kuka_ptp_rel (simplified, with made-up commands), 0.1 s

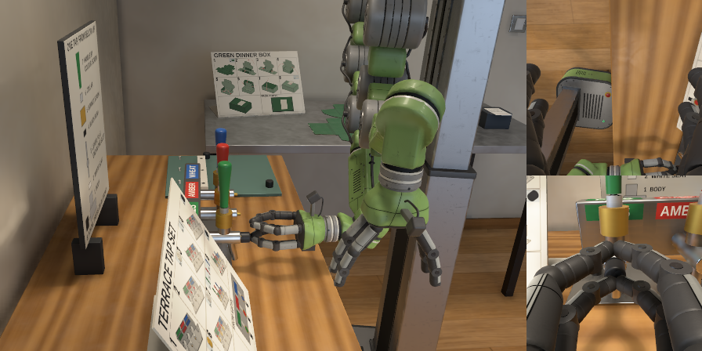R joints -90 23 19 16 55 97 3, 328 292 97, 98 18 0, 18 -98 0, 0, tips 18 -6 147, 18 6 148, -18 7 146, -18 -4 146. L joints 85 -21 88 50 112 157 -146, 112 596 209, 0 0 -100, 99 13 0, 126, tips 18 74 147, 18 -74 147, -18 -74 147, -18 74 147. Torso joints 761. Base. Camera 279 1280 648, 4 -92 -39, -100 -6 4

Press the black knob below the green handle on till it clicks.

R: PTP_REL {A1 0.50, A2 0.68, A3 -0.45, A4 -0.41, A5 -0.03, A6 -0.56, A7 0.45}
R: SET_middle({middle_x 0.0, middle_y 1.0, middle_z -0.2})
L: PTP_REL {A1 -0.12, A2 0.12, A3 0.12, A4 -0.23, A5 -0.14, A6 0.10, A7 0.01}
SET_torso({t1 -0.9})
